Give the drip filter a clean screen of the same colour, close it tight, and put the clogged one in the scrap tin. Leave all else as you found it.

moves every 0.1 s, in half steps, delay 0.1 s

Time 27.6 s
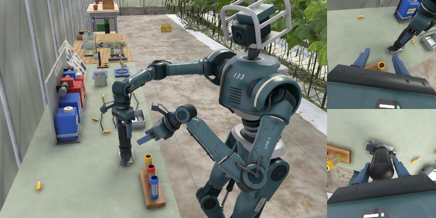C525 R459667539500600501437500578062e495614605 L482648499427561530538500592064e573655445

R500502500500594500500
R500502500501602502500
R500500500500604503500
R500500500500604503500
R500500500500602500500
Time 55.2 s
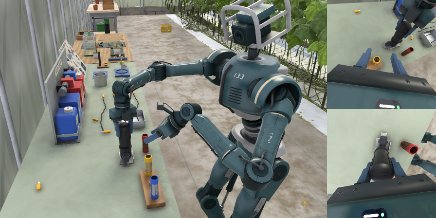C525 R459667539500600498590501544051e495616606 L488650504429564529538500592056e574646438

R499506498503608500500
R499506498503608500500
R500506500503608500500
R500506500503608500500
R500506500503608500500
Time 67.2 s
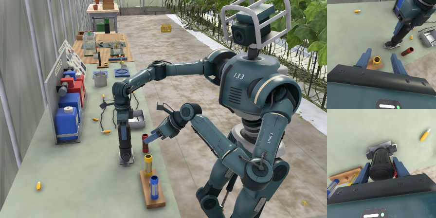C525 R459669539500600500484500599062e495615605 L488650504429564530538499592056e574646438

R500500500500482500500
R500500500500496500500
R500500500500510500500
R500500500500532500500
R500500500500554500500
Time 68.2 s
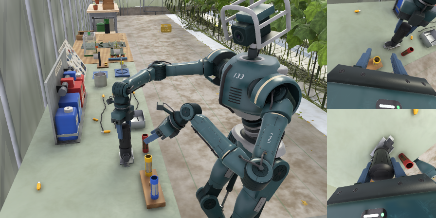C525 R459669539501600499555501583051e495615606 L488650504429564530538499592056e574646438

R499500498501602502500
R499500498501604502500
R499500498502604503500
R499500498504602502500
R499500498503602500500
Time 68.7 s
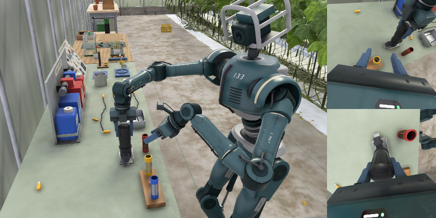C525 R459669539500600499600500501051e495616606 L488650504429564529538499592056e574646438

R499500498501602502500
R499500498502602503500
R499500498502602503500
R499500498504604502500
R497500500504604502500
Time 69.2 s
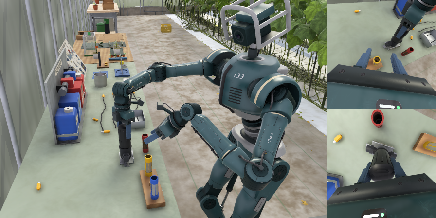C525 R459669539500600499558499418051e495617606 L488650504429564529538499592056e574646438

R497500500504602502500
R497500500504602502500
R498500501504604502500
R498500501504602502500
R498500501506602501500
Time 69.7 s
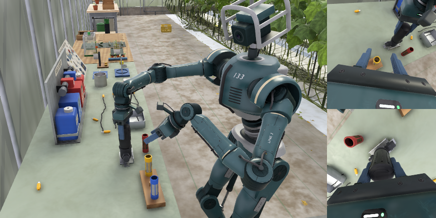C525 R459669539500600499465499406051e495619606 L488650504429564530538499592056e574646438

R498500501504602499500
R500500500504604499500e503512490
R500500500504602499500
R500500500504600499500
R500500500504586499500
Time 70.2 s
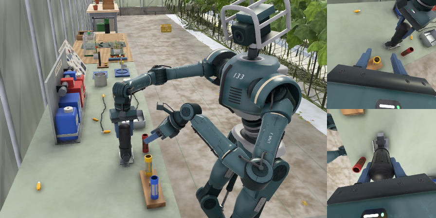C525 R459669539500600499403499475051e495621605 L488650504429564530538499592056e574646438

R500500500503566500500
R500500500502536499500
R500500500502512499500
hold
hold
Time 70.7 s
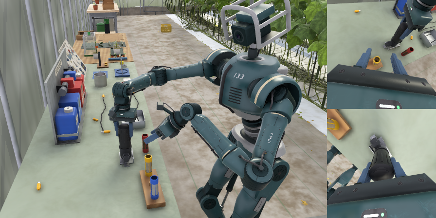C525 R459669539500600499401500516051e495622604 L488650504429564530538499592056e574646438

R500500500502496499511
R500500500502486499500
R500500500502466499500
R501500502502442499500
R500500500502418499500
R500500500500400497500
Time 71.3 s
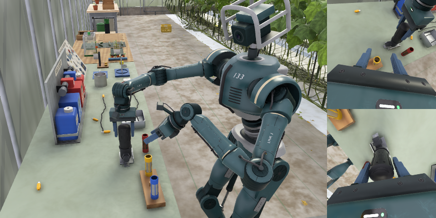C525 R459669539500600500400500491062e495621604 L488650504429564530538499592056e574646438

R500500500499392498500
R498500501499390498500
R500500500500390500500
R502500499500390500500
R500500500499390498500
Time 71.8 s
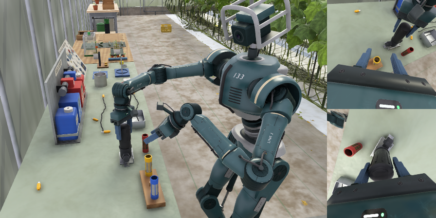C525 R459669539500600501454500411062e495620604 L488650504429564530538499592056e574646438

R498500501499390498500
R498500501499392498500
R500500500499390498500
R500500500500390500500
R502500499500390500500
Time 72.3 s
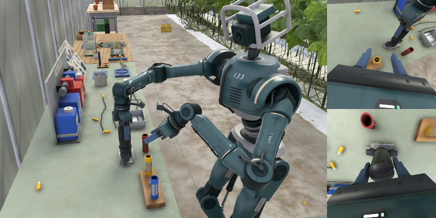C525 R459669539500600500553500415062e495618605 L488650504429564530538499592056e574646438

R502500499500392497500
R499500498500392497500
R499500498499390498500
R500498500499390498500
R500498500500392500500
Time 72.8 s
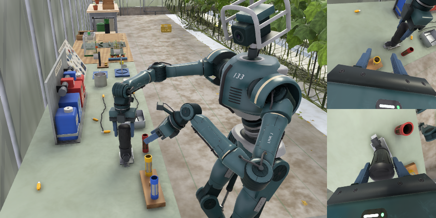C525 R459669539500600500600500503062e495617605 L488650504429564530538499592056e574646438

R500500500500390500500
R500500500499390498500
R500500500499390498500
R501500502499392498500
R501500502500392497500
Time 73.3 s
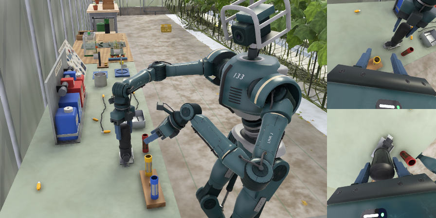C525 R459669539500600499549501587062e495616605 L488650504429564530538499592056e574646438

R500500500502390499500
R499500498500394500500
R500500500499408498500
R500500500499428498480
R500500500500456500500
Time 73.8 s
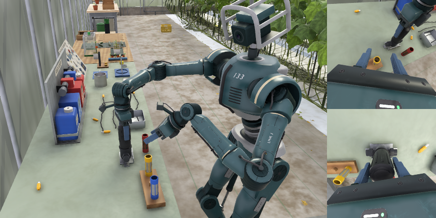C525 R459669539501600500455501589062e495615605 L488650504429564530538499592056e574646438

R500500500500480500500
R500500500500496500500
R500500500500510500500
R500500500500532500500
R500500500501552502500
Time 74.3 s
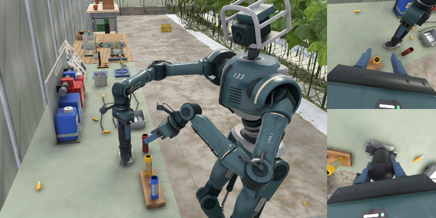C525 R459669539501600500440501580051e495615605 L488650504429564530538499592056e574646438

R500500500501574502500
R500500500501590502500
R500500500501596502500
R500500500501598502500
R500500500502598503500
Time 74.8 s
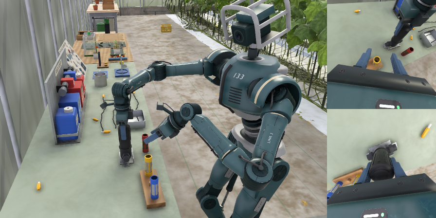C525 R459669539501600499507501600051e495616605 L488650504429564530538499592056e574646438

R500500500502598503500
R500500500504598502500 L500500500
R500500500504598502500
R500500500504600502500
R499500498503598500500
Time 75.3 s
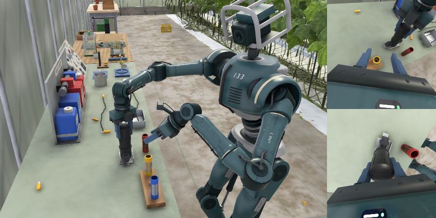C525 R459669539500600498584501554051e495616606 L488650504429564529538499592056e574646438

R499500498503598500500
R499500498503596500500
R499500498503586500500
R499500498503574500500
R499500498503560500500
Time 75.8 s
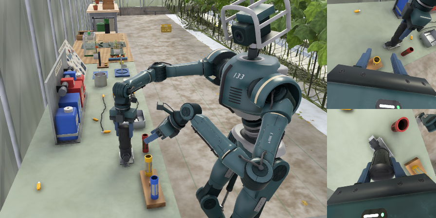C525 R459669539500600498595500469051e495617606 L488650504429564529538500592056e574646438

R499500498503550500500
R499500498503540500500
R499500498503530500500
R500500500503520500500
hold
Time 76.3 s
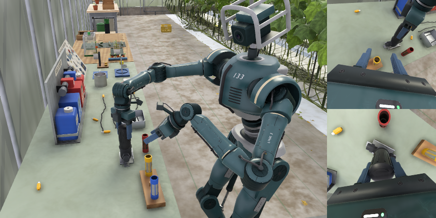C525 R459669539500600499575499434052e495618605 L488650504429564530538499592056e574646438

hold
R500500500501504502522
hold
hold
hold
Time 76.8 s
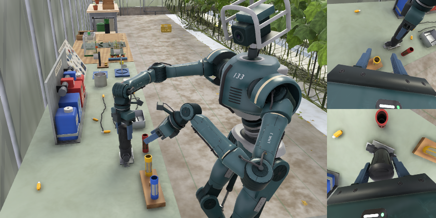C525 R459669539500600500572500431066e495618605 L488650504429564530538499592056e574646438

hold
R505496506497498502500
R513492513492498506500
R523484525487496510500
R535480534483492514500
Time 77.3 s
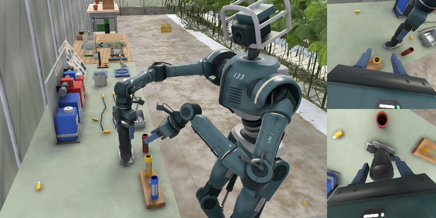C525 R460669540497600497573500431074e495618609 L488650504429564530538499592056e574646438

R542482540475490517500
R545490541472488520500
R545502533471488521500
R542514528473488521480
R541520526473488521500
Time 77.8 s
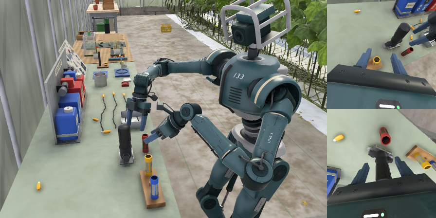C525 R471665550482595474579498438074e501620637 L488650504429564530538499592056e574646438

R540520524471486521500
R536520523472488520500
R533518519478490517500
R527512514483492514500
R519508511489494509500
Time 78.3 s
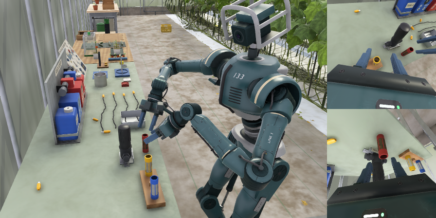C525 R481670557469580449585500447054e515625658 L488650504429564530538499592056e574646438

R508504507494496505500
R501502502
R500502500
hold
hold
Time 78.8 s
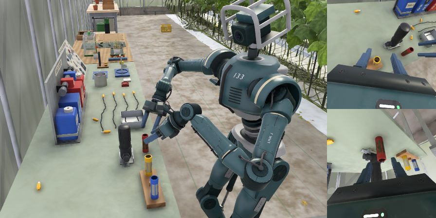C525 R484671558467575443587501450054e520625663 L488650504429564530538499592056e574646438

hold
R499506496499500498494
R494516489
R489532480502500499500
R485542471
R481546467
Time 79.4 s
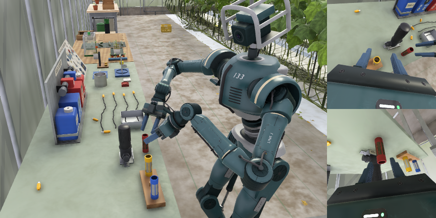C525 R483675556467576443587500450048e518627660 L488650504429564529538499592056e574646438

R482544468499500498500
R487532477
R492520486
hold
R499502498
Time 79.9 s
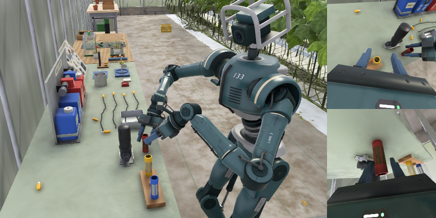C525 R479685549468576443587499450048e514634653 L488650504429564529538499592056e574646438

hold
R500500500500502500478
hold
hold
hold
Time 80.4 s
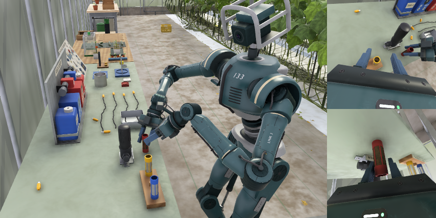C525 R479685549468576444586499449033e514634652 L488650504429564530538499592056e574646438

hold
hold
R500500500500500500495
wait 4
R500490500502500499500
R498476501503504498500
R498456504503510495500
R497440510505514491500
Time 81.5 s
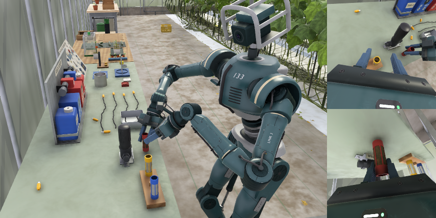C525 R478683549468577445586499448029e513633652 L488650504429564530538499592056e574646438

R491436530507520487500
R484444551510524484500e498458514
R478466572512526480500e508458527
R473486588512528480500
R472496596512528480500
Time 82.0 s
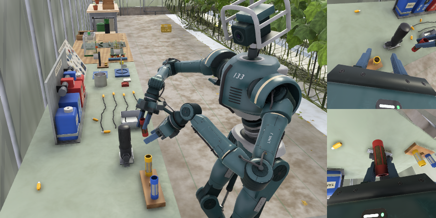C525 R475669559469585458573493432029e513624655 L488650504429564530538499592056e574646438

R470498601512528480500
R471502598512528480500
R472504596513528482500
R472504594513528482500
R472506594512528480500
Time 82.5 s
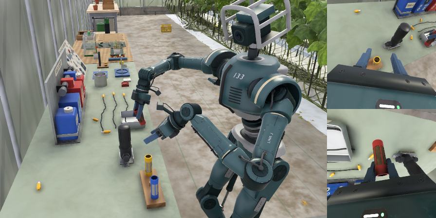C525 R467669586477594475551490415029e520619664 L488650504429564530538499592056e574646438

R476508591511528481500
R476510588512528483500
R477514587513526482500
R478516582512526480500
R480516575512526483500
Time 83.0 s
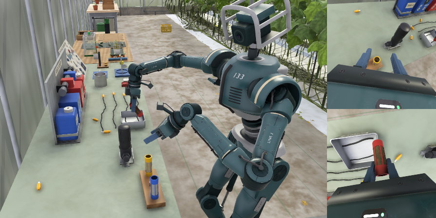C525 R460671611490599490526493404029e522618666 L488650504429564530538499592056e574646438

R484514564512522486500
R489510547508516488500
R492506529505510493500
R496504514503506498500
hold
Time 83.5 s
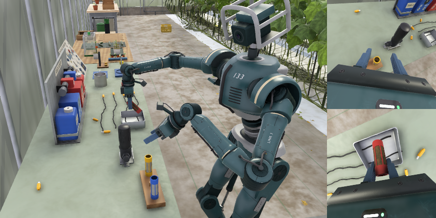C525 R456675626502600499507499400029e520619664 L488650504429564529538499592056e574646438

R498500501
hold
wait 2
R500508500
R498520501
R497538500e498504497
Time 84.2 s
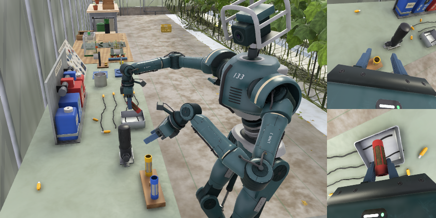C525 R455675627502600500506500400029e520619664 L488650504429564530538499592056e574646438

R494550499
R493546501
R493538501
R492532499
R487528500
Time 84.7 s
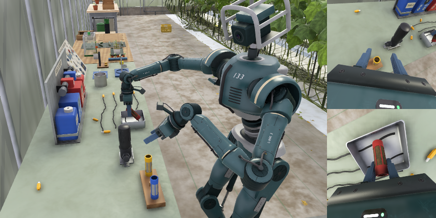C525 R454687627502600500506500400029e518622662 L488650504429564530538499592056e574646438

R484526500
R484530500
R490530500
R494522499
R500512500
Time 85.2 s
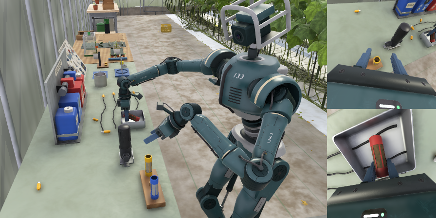C525 R450694627503600500506500400030e516625658 L488650504429564529538499592056e574646438

hold
R500502500
hold
R500500500500500500515
hold
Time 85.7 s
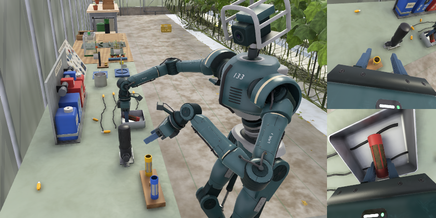C525 R450695627503600500506500400029e515625658 L488650504429564530538499592056e574646438

hold
hold
R500498500500500500516
R500490500500500503500
R500478500501500504500
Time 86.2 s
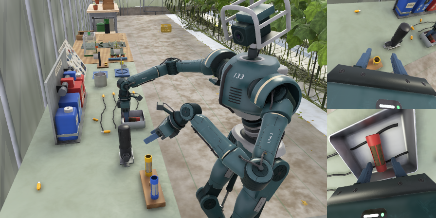C525 R450695627502600500506500400057e515625658 L488650504429564530538499592056e574646438

R498458501501500507500
R500438500499500511500
R502420499498500520500
R504410499498500527500
R507418499498500530500
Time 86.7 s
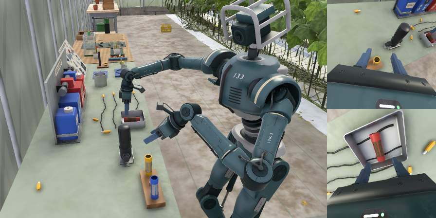C525 R450679627489599499506500400060e520620664 L488650504429564530538499592056e574646438

R508434501498500532500
R510446503497500535500
R511454501498500532500
R510462500498498527500
R510468500499498524500
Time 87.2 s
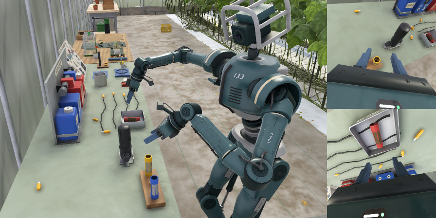C525 R453663627460591497506500400060e533614674 L488650504429564530538499592056e574646438

R507478499498500517500
R503488500499500511500
R500494500
hold
hold
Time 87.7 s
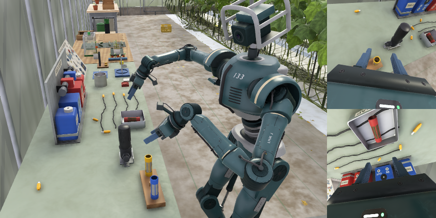C525 R455658627449586496507500400060e540611678 L488650504429564530538499592056e574646438

hold
hold
hold
hold
hold
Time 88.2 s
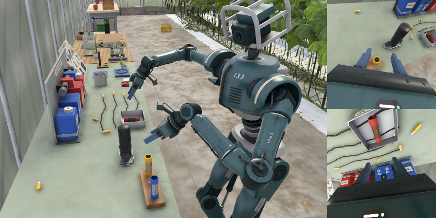C525 R455658627449586496507500400060e540611678 L488650504429564530538499592056e574646438

hold
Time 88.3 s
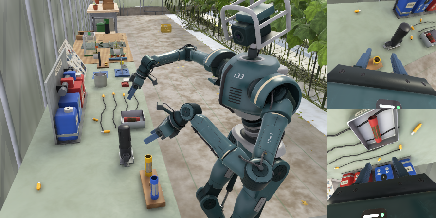C525 R455658627449586496507500400060e540611678 L488650504429564530538499592056e574646438

hold
hold
hold
hold
hold
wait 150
done
